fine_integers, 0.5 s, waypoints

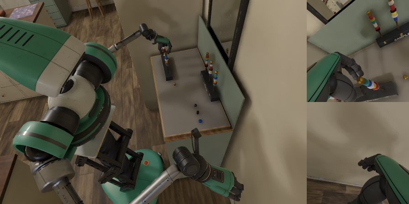R 577 -173 1158, 0 0 -100, 100 0 0, 96, tips 15 -12 123, 21 106 124, 4 106 125, -13 107 122, -28 104 102. L 228 634 1044, 0 0 -100, -84 -55 0, 20, tips 15 -29 125, 24 -64 126, 6 -64 125, -10 -40 64, -21 -39 58. Base. Camera 505 -377 1865, -25 57 -78, 96 22 -14
57726,-17318,115782,-22212,-22208,19,9600,1496,-1202,12307,2111,10564,12424,395,10632,12533,-1254,10667,12163,-2815,10435,10223,22780,63381,104352,27598,-14951,46,1962,1549,-2936,12486,2419,-6432,12571,640,-6363,12500,-974,-3987,6390,-2135,-3914,5791,0,0,0

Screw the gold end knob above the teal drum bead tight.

57843,-17271,115844,-22233,-22243,29,9600,1494,-1201,12307,2113,10562,12425,394,10631,12533,-1255,10666,12164,-2816,10434,10224,23172,63308,104440,31379,1394,27,1958,1532,-2952,12484,2417,-6404,12574,639,-6370,12498,-982,-3985,6502,-2120,-3894,5958,-10,40,-1
